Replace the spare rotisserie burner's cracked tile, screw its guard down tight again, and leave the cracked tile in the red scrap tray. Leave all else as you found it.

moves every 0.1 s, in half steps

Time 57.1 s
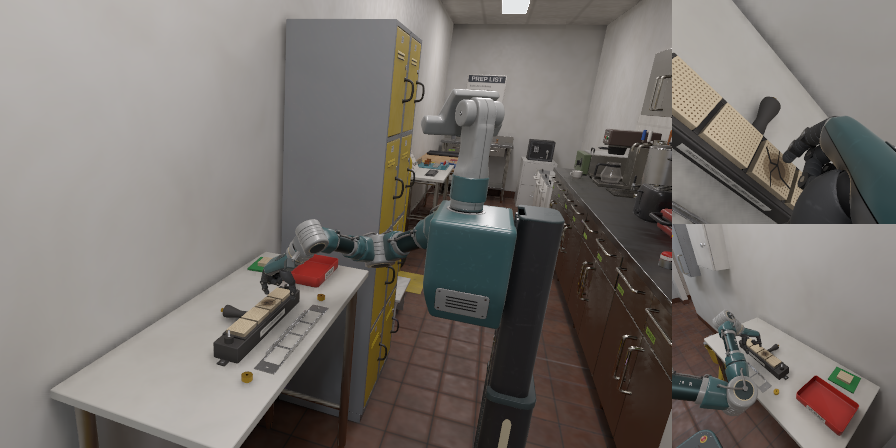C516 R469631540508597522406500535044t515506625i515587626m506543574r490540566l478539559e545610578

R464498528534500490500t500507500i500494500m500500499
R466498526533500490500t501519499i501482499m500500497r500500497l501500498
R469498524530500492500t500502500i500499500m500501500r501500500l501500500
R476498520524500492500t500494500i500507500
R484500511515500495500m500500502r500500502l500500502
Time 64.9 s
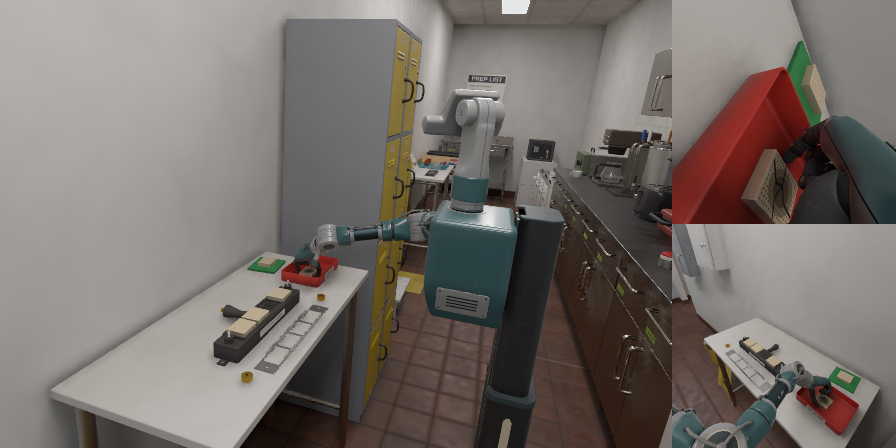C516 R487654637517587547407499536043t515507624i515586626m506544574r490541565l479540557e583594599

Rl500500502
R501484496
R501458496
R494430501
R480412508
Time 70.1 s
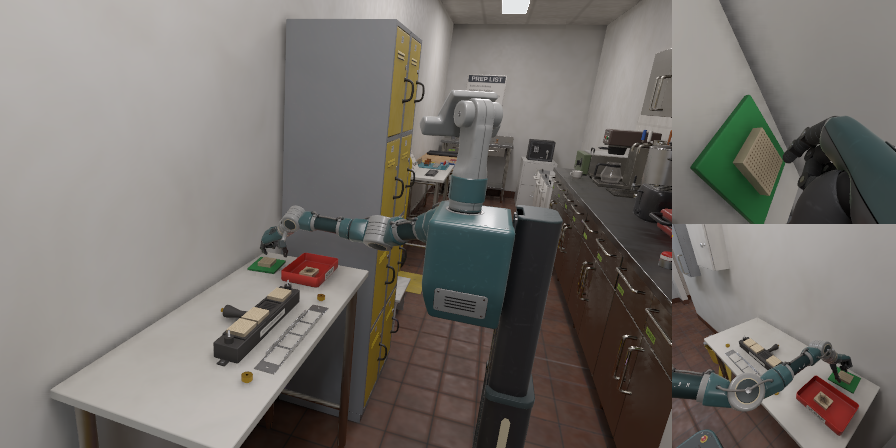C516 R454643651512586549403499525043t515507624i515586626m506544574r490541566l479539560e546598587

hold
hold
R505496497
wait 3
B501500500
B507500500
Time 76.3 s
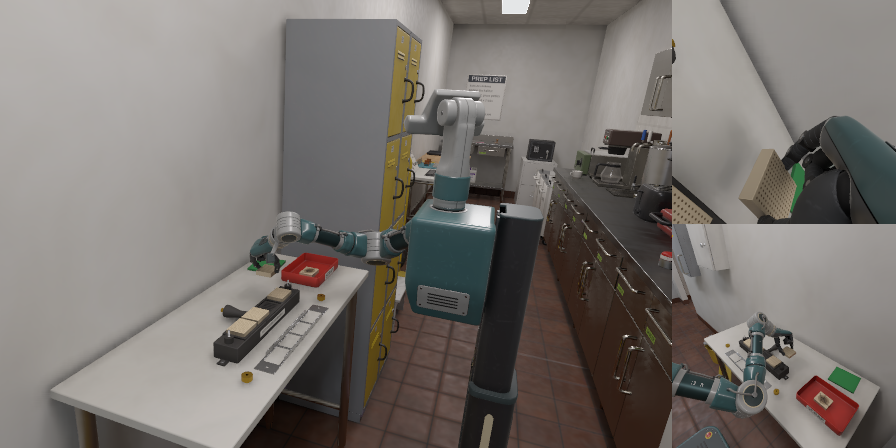C516 R457630578514588546405498532031t515515624i516576626m506545562r490542556l478541551e544611586

R516500385e462518464
R515506393500504500500e463520460
R515514405
R512520419
R511524435
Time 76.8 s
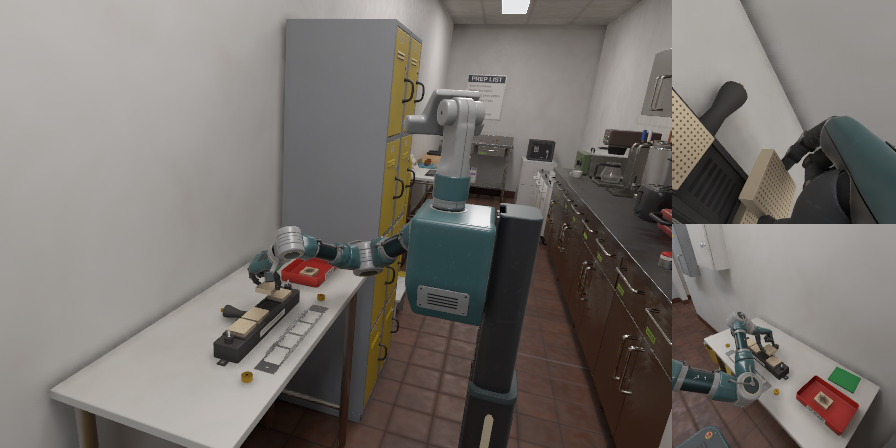C516 R460633553515588546406498534031t515515624i516576626m506545562r490542556l478541551e535617576

R508522449
R505514464
hold
hold
R502500498
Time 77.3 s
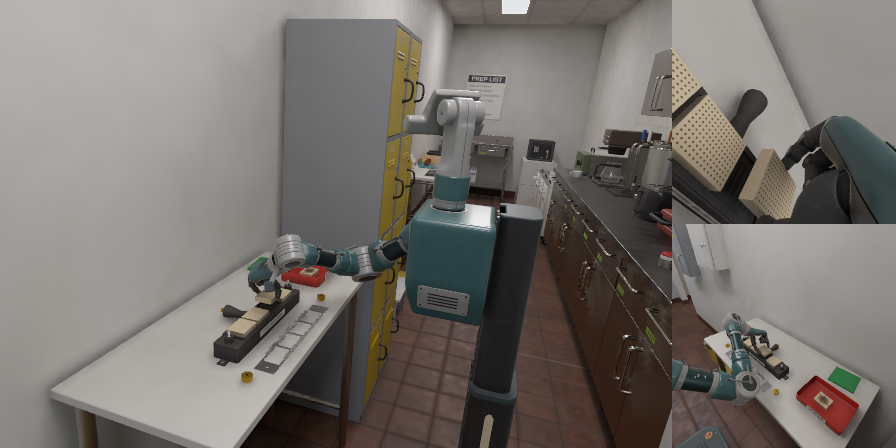C516 R461636548515588545406499534031t515515624i516576626m506545562r490542556l478541551e534619571

hold
R500506498
R498516500502500498500
R500524500
R500524500502500498500
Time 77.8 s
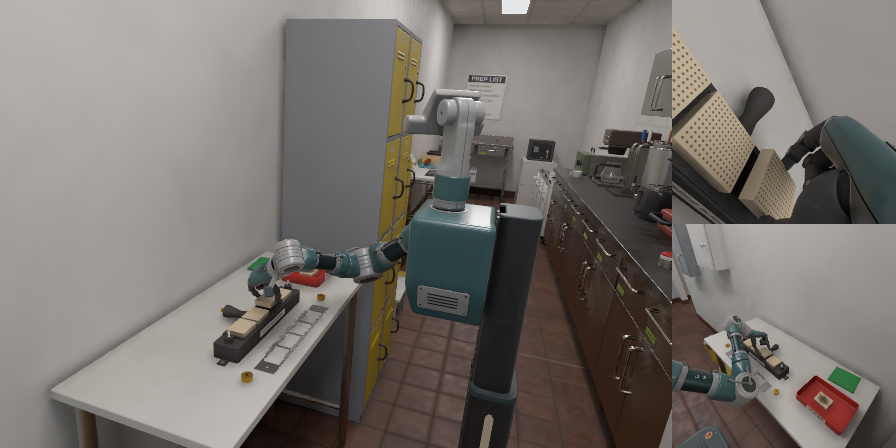C516 R461640548516587546406499534031t515515624i516576626m506545562r490542556l478541551e534620571

R502518498
R500514498
R500510498
R500510498
hold
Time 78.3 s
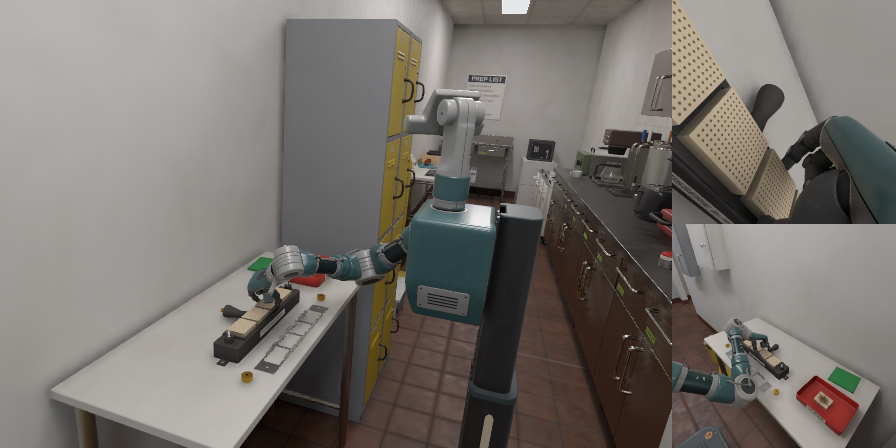C516 R460643548516587547406499534031t515515624i515576626m506545562r490542556l478541551e536622571

R503502496
R502502498t501509499i501491499
Rt501500500i501500500
Rt500499500i500501500
Rt499499500i500502500
Rt499499500i500502500
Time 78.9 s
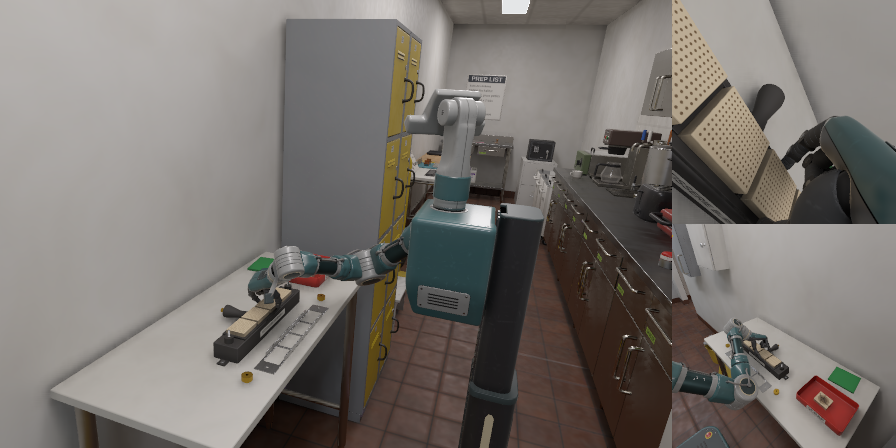C516 R461643548516587547406499534034t515513624i515578626m506545562r490542556l478541551e536622571

R500500498t500498500i500503500
Rt500492500i500508500m500499504r500500503l500500502
Rt500492500m500499506r500499504l500499503
Rt500495500m500501507r501497505l501498506
Rt500501500m500500506r500499505
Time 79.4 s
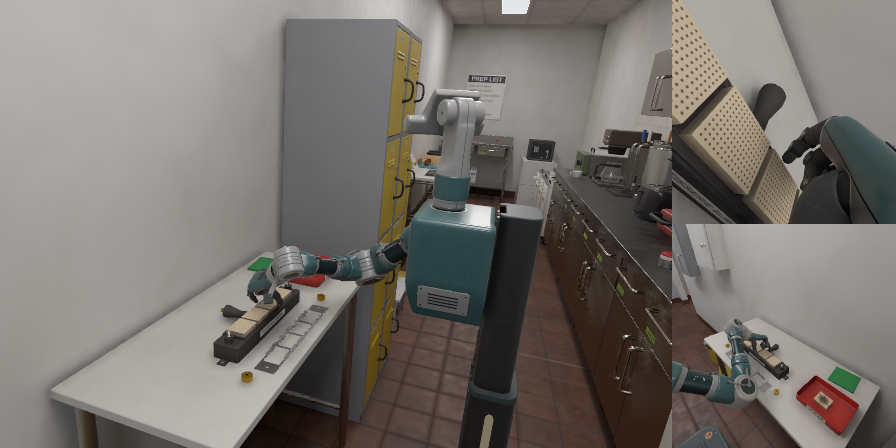C516 R461643548516587547406499534045t515505624i515586626m506544568r490541560l478540554e536622571

Rm500500505r500500504l500500503
Rm500499504r500501503l500500502
R501484496r500500502l500500502
R501460496r500500502
R500446498m500500501e480476508
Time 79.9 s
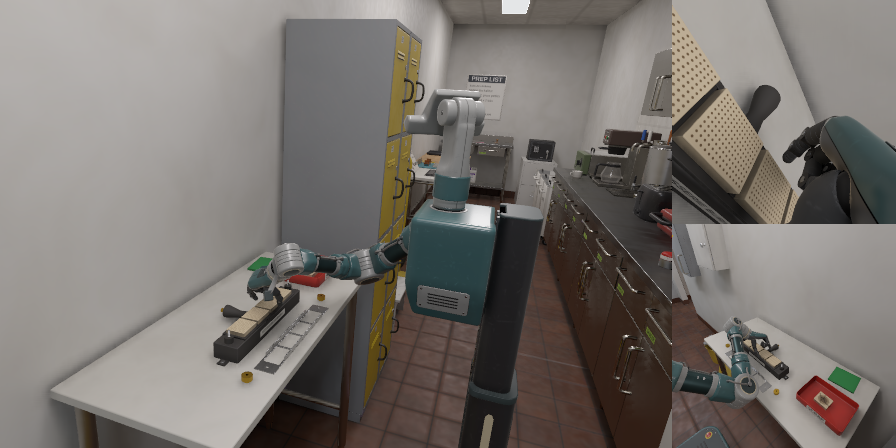C516 R461640548516587547406499534043t515507624i515586626m506544574r490540565l478539559e535621571

R500448498
R502462498
R503482496
hold
hold
hold
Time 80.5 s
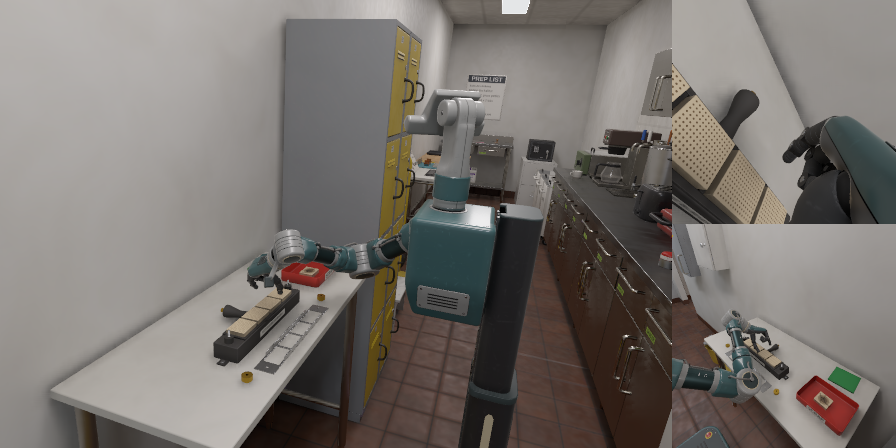C516 R461632548516587547406499534043t515507624i515586626m506544574r490540566l478539559e532617572

hold
hold
R500500498
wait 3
Rt500499500i500501500
Rt500495500i502506500m500501511
Rt500488500i505513500m499513534
Rt500484499i506516499m499544547
Rt500486498i506511499m500558537
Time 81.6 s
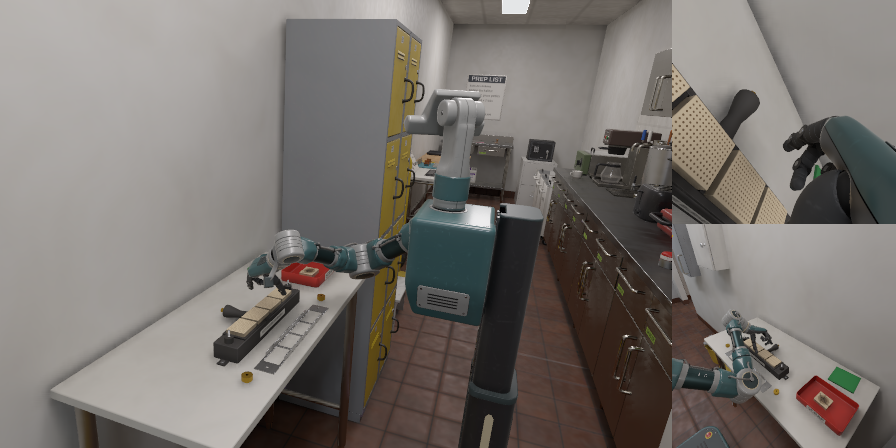C516 R461632548516587547406499534077t515494624i521602625m505569618r490540566l478539559e532617572

Ri504506499m501547517
Rm501525502
hold
hold
hold
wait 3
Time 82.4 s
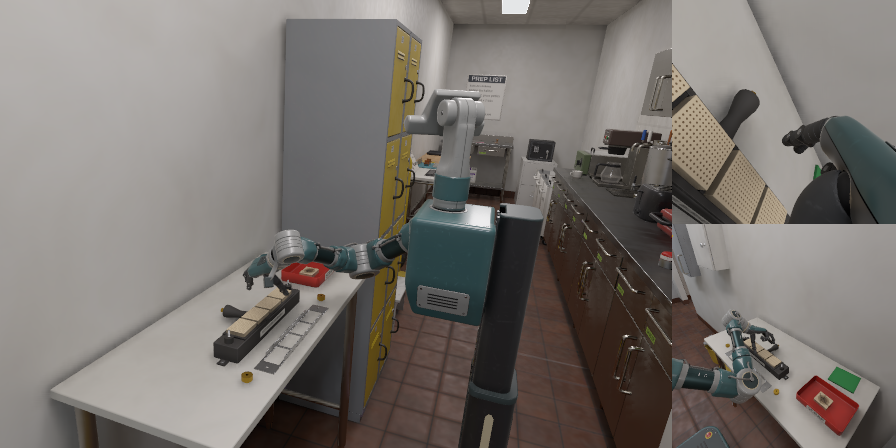C516 R461632548516587547406499534096t515488623i523604625m506606625r490540566l478539559e532617572

R515498487493500503500t500509502i500496501m500497500
R531498478482500507500t500511502i500491501m500491500
R547498468474500509500i500489500m500488500
R556498462467500510500t500505500m500488500
R561502457465500512500t500504500i500499499m500495500
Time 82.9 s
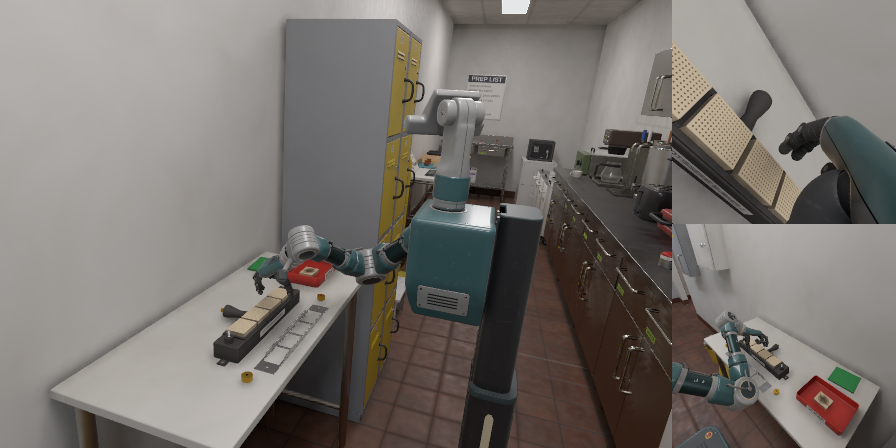C516 R469632542511595531406499534079t515499625i523592626m506594625r490540566l478539559e539623572

R561508457465500513500t500504500i500497500m500495500
R559524461467500512500t500501500i500499500m500499500
R554540464469500510500t500505500i500496500m500497500r500500499
R540546471476500508500t500501500i500499500m500499500r500500501
R526540481485500505500t500504500i500498500m500497500r500499500
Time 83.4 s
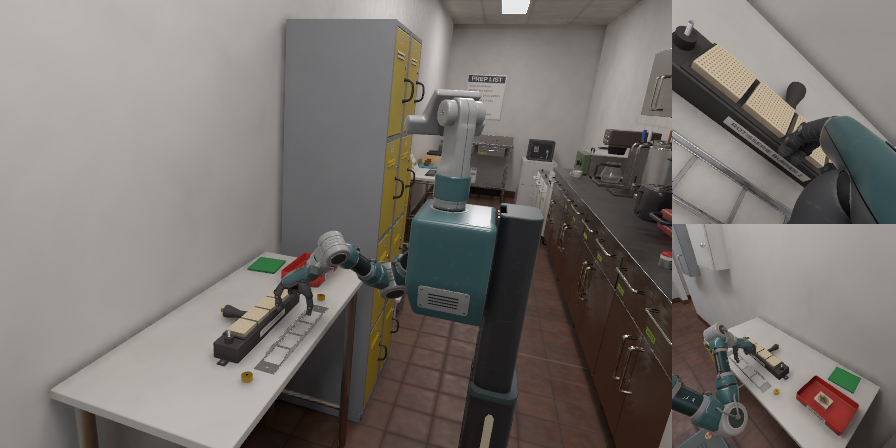C516 R483639532500600503406499534070t515504625i523589625m506589625r490540566l478539559e558633572

R510524490t501500500i501500500m501500500r500500501
R503508494498500500500t501500500
Rt500499500m500501500
hold
R502502498t499500500
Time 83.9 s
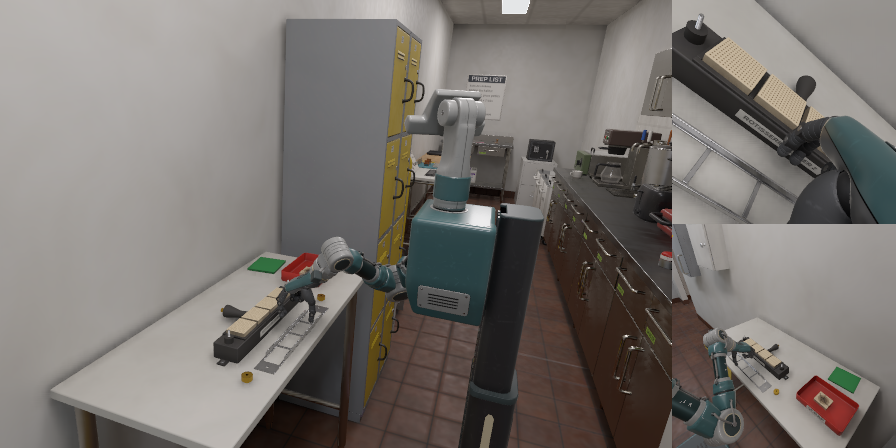C516 R484643531500600500406500534070t515504625i524589625m506589625r490540566l478539559e561634572

R502520498500502500500t500506500i499497500m500497500r500500499e511498506
R501538496t500501500i500499500m500499500
R500542498502502500500t500507500i499496500m500496500r500500499
R502538498t500498500i500501500m500501500r500500501
R502532498
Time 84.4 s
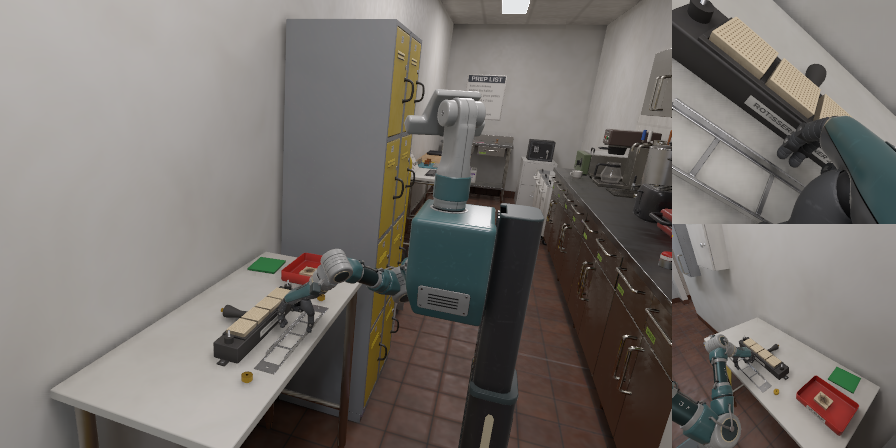C516 R484652531500600500407500536064t515508625i524587625m506587625r490540566l478539559e565635572

R503526496
R500514498
Rr500500499
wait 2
Rt500504500i500495500m500495500
hold
